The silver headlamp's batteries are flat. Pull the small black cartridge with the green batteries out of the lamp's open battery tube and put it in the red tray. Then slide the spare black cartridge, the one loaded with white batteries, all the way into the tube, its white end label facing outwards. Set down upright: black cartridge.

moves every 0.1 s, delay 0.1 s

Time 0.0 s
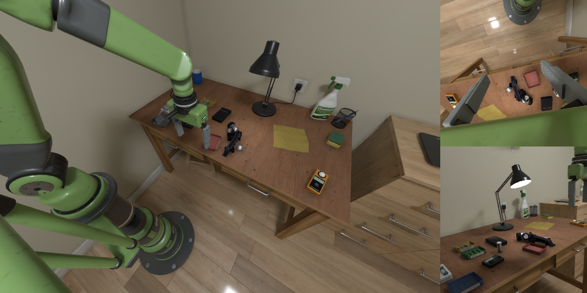C550 R479596339500600500414500551104

hold
R502503505500501500500
R505507514501502499491
R509513524501504499500
R512518532502505498491
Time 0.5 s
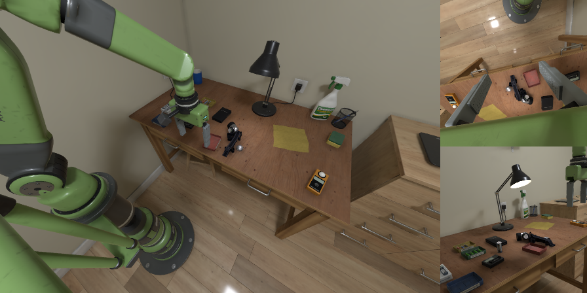C550 R480597342501600501415500552095

R514522538502507498500
R516525543502508497492
R517527546502509497500
R518530548503510497491
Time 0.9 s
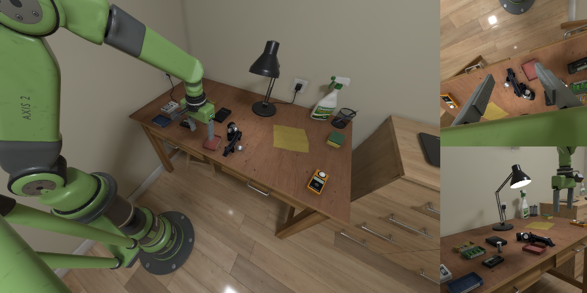C550 R485606356503600502420501560080

R519531548504511497500
R519532547504511497491
R519532546504512496500
R519534545504513496492
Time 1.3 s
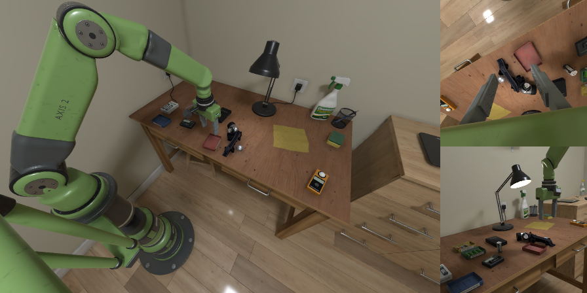C550 R492617374507600505429502570064

R519536544504514495500
R519537540505515495492
R518537535505516495500
R516535527505516495500
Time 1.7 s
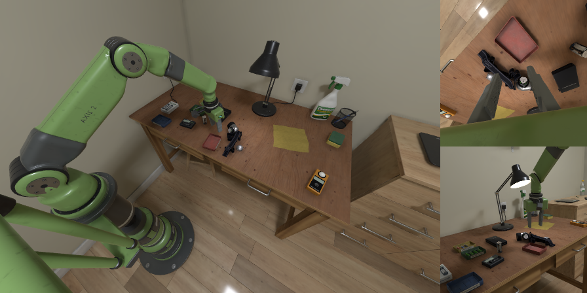C550 R499631390514599508443501582049

R513532520504513496500
R509527513503509497500
R506518507
R503509503
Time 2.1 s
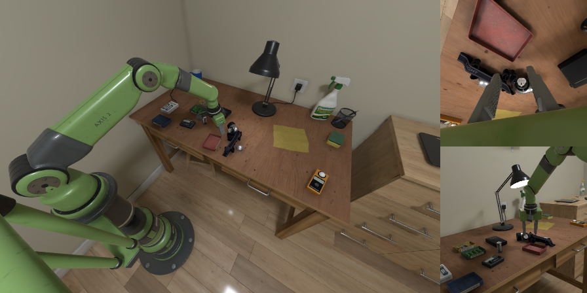C550 R503642397520598510456500590049

R501503500
hold
hold
R500506500
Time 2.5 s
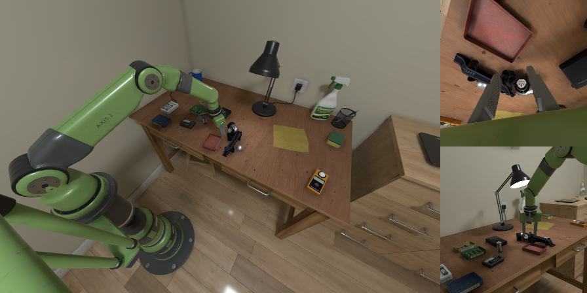C550 R503643397520597510456500590049

R500513500
R500519500
R499520500
R497518499
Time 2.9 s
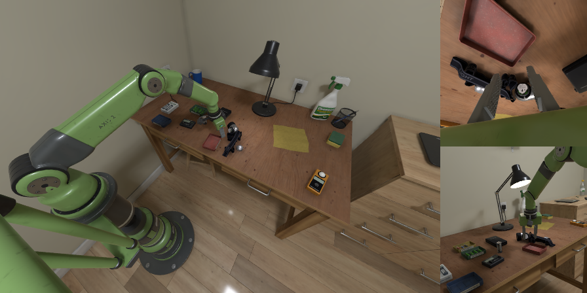C550 R503648397520597510456500590049

R494517498
R489511497
R485506496
R481501495
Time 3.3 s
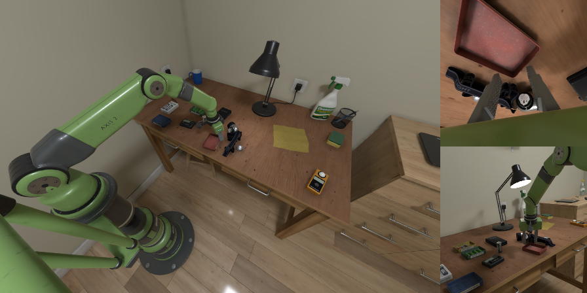C550 R501654396520597510456500590049

R481500494
R482500495500501500500
R485500496
R490500497
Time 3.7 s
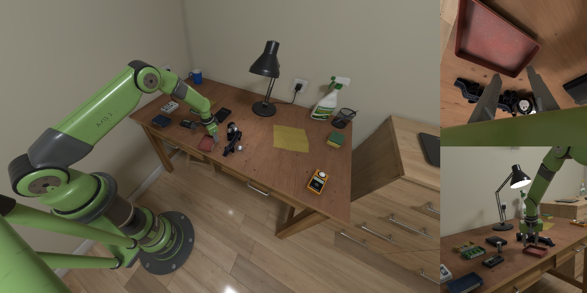C550 R494654394520597510457500590049

hold
hold
hold
R505492503
R511484506
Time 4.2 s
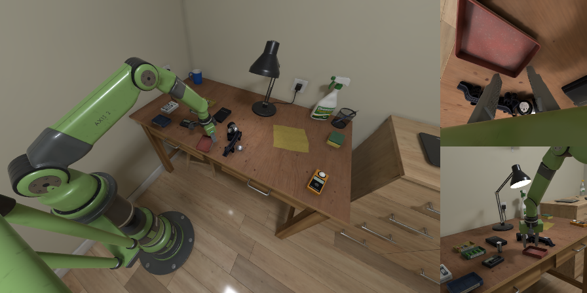C550 R492654394520597510457500590049

R520477510
R527476514
R532480517
R534487518
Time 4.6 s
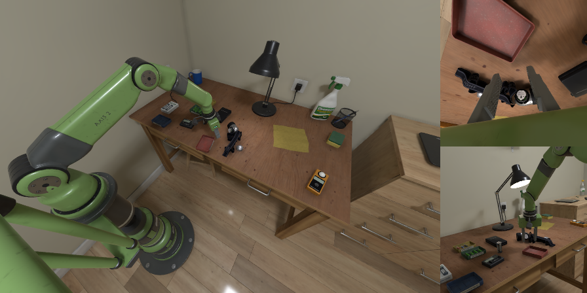C550 R498647397520597510457500590049

R530494516
R524497514
R514499509
hold
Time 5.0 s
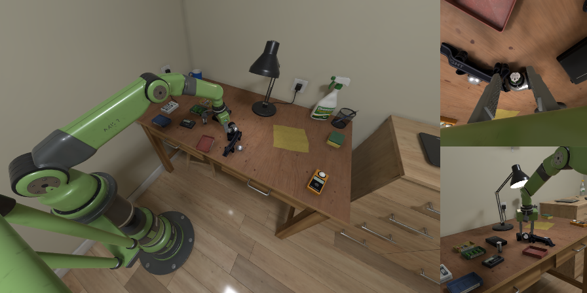C550 R509643403520598510457500590049

hold
hold
R502506500500499500489
R504512500500499500483
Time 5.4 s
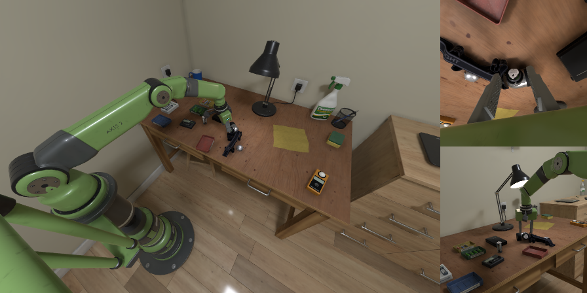C550 R511643404520597510457500590049

R506517500
R506517501
R505515501500499499500
R504513501
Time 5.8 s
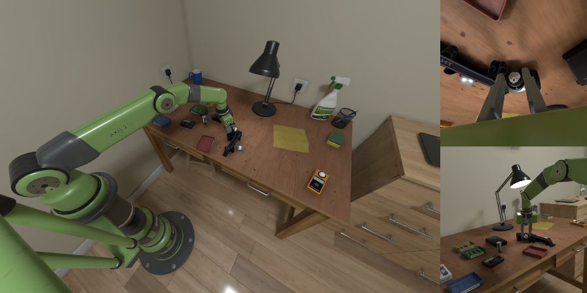C550 R513649404520597510456500590032

R503510501
R503508500
R502505500
hold
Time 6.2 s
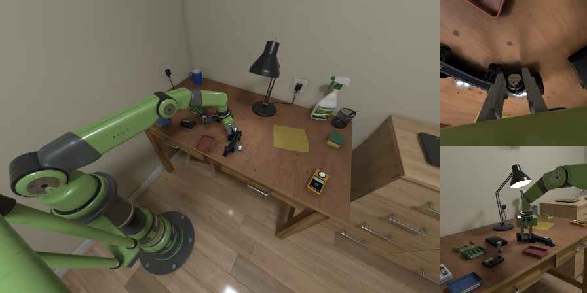C550 R514653404521597510455500590032

hold
R500500500500500500468
hold
hold
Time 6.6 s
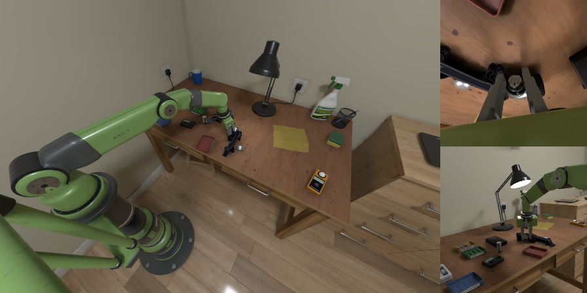C550 R514653404521597510455500590032

hold
hold
hold
hold
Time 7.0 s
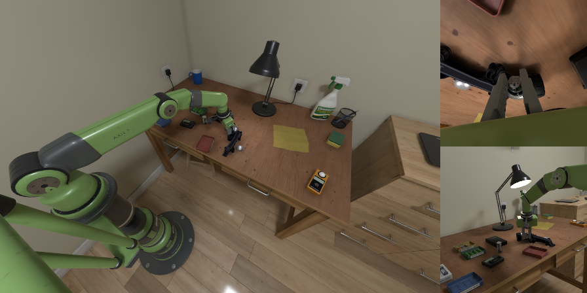C550 R514653404521597510455500590024

hold
R500501500501501499500
R500502500502501496500
R501503500503502492500
R501504500504502489500
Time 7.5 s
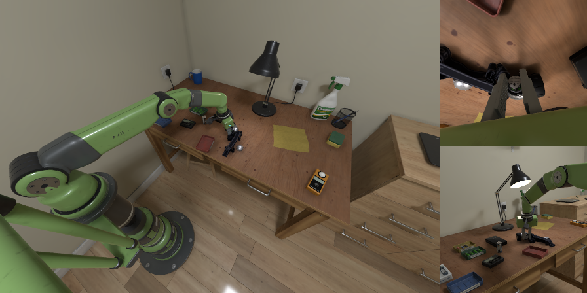C550 R514653404522597511456500590023

R501505500506503488500
R501505500506503487500
R501504500505502489500
R500503500504502492500
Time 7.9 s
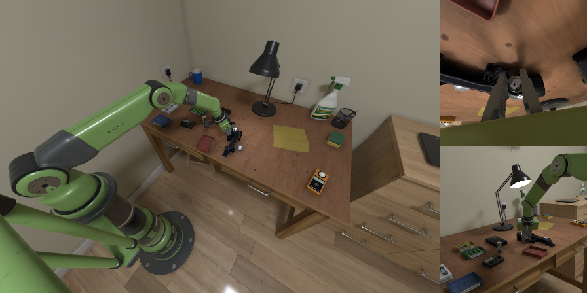C550 R515654404536592516459500591023

R501502500503502493500
R500502500503502494500
R501502501503501493500
R501502501503501494500
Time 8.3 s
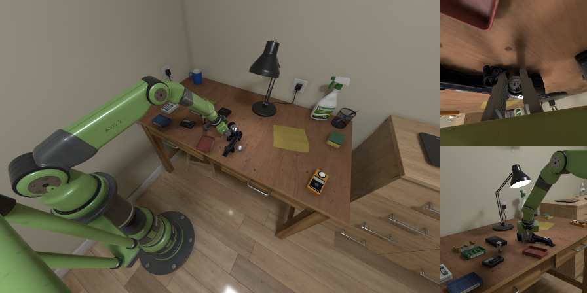C550 R515656404547586520461501592023

R501502501503502494500
R501502500503502494500
R500502500502501494500
R500502500502501495500
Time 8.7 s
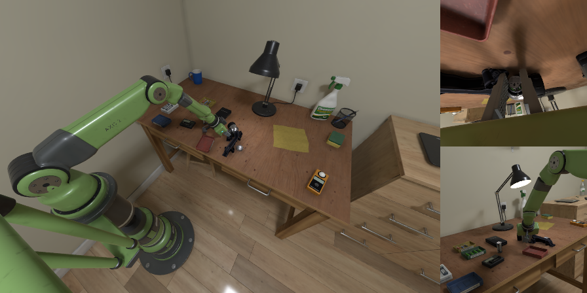C550 R515656405554581522462500593023

R501502500502501496500
R501501500502501496500
R500501500
R498501500
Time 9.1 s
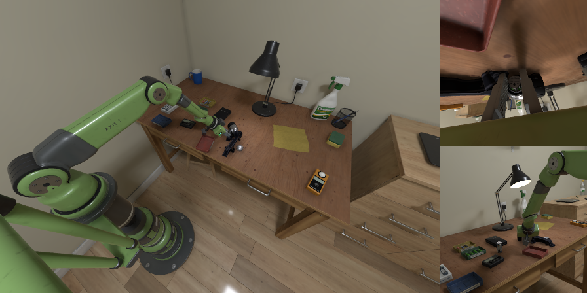C550 R516657405559577524463500593023

R497501499
R497501499
R497501498
R497501499500500501500
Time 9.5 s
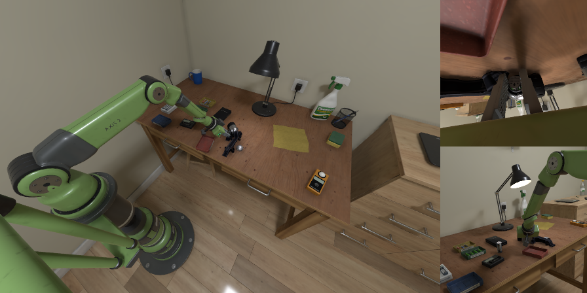C550 R515657405560576524463500593023

R497501499
R497501499499500502500
R497501498
R497501499
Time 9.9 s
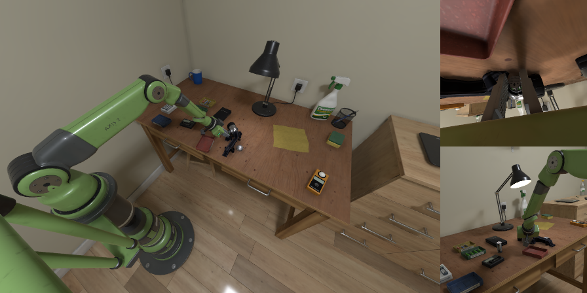C550 R514657404560577523463500593023

R497501499500500501500
R497501499500500502500
R497501498
R497501498499500502500
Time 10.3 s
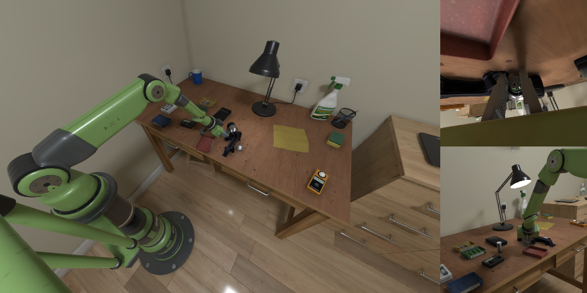C550 R513657404558578523463500593023

R497501498
R497501499
R497501499500500501500
R496500499
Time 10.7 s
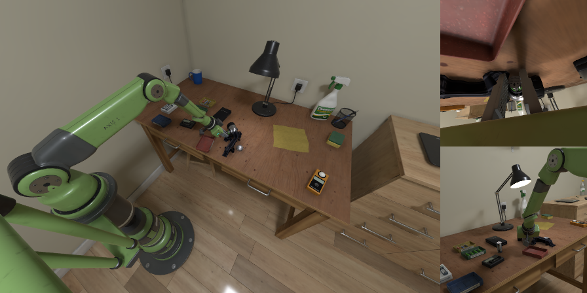C550 R512657403557579522463500593023

R496500499499500502500
R497500499
R498500499
R497501499500500501500
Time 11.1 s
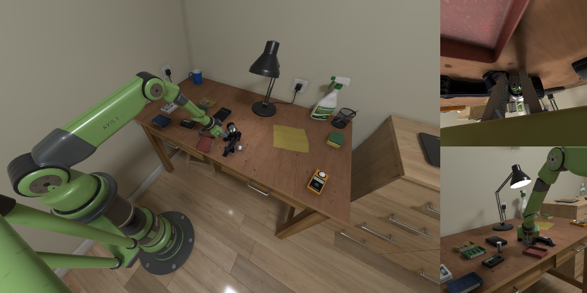C550 R511657403556580522463500593023

R497500499500500502500
R497500499
R497500498
R497501498499500501500
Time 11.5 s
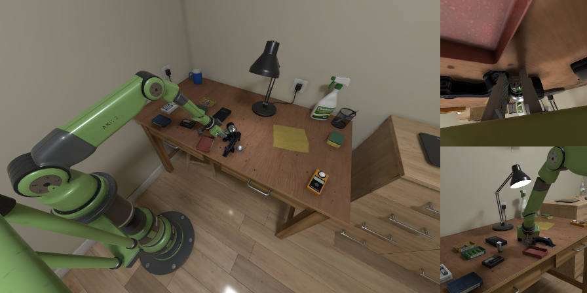C550 R510657403555581522463500593023

R497501498
R497501499499501502500
R497500498
R497500499
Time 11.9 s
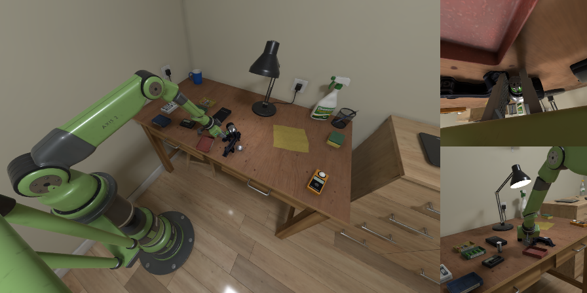C550 R509657402554582521463500593023

R497500498500500501500
R497500499
R497500499499500502500
R497500499
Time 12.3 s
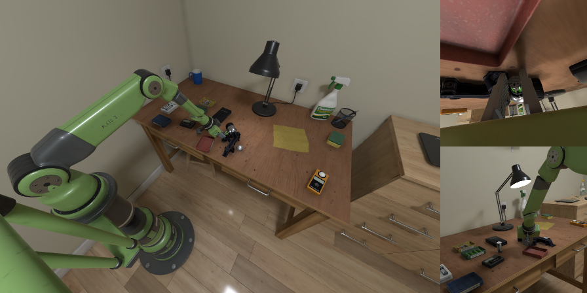C550 R508657402553582521464500593023

R497500499
R497501499500499501500
R497501499
R497500498500500502500
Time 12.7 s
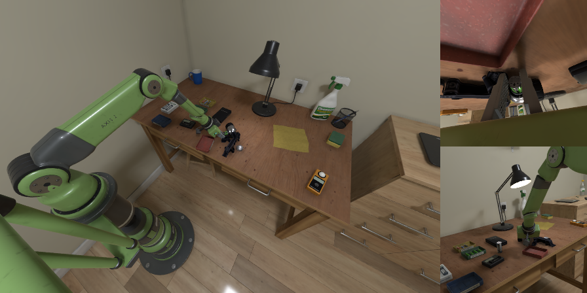C550 R507657401552583520464500593023

R497500498
R497500498499500502500
R497501499
R497501499499500501500
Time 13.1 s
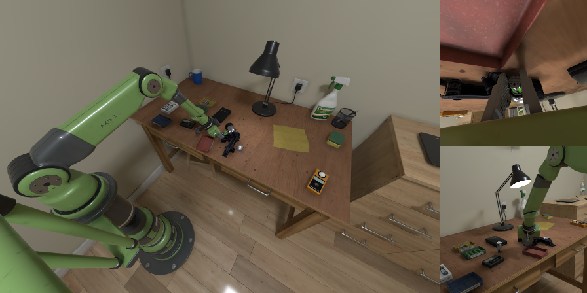C550 R506657401550584520464500593023

R497501499
R497500499499500501500
R497500499
R497500499500500502500
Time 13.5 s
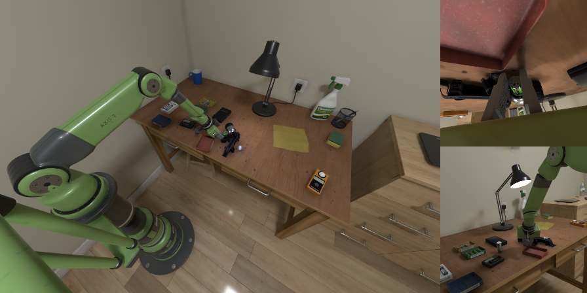C550 R505657401550585519464500593023

R497500499500500502500
R497500498
R497500498499500501500
R497500499
